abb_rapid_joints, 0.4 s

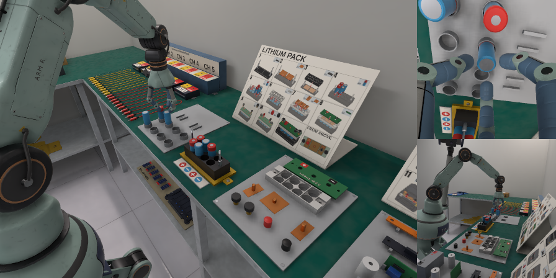R joints -31 23 94 -7 54 56, 428 262 86, 0 -1 -100, 93 -36 0, 36, tips 0 -26 147, 23 13 147, -22 13 147. Torso joints 178. Base. Camera 73 -491 490, 48 67 -57, 79 -62 -5
MoveAbsJ [-31.1,23.5,93.8,-7.3,53.7,56.1], vmax, fine, tool0;
g_MoveTo 35.6;
Set_thumb [0.0,-25.6,146.9];
Set_index [22.7,12.7,147.1];
Set_middle [-22.2,13.1,146.7];
Set_torso [178.5];
Set_base [0.0,0.0,0.0];

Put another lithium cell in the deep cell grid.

MoveAbsJ [-30.9,24.8,94.8,-7.5,51.4,56.2], vmax, fine, tool0;
g_MoveTo 22.5;
Set_thumb [0.0,-18.2,146.9];
Set_index [15.8,9.2,147.1];
Set_middle [-18.2,10.1,146.7];
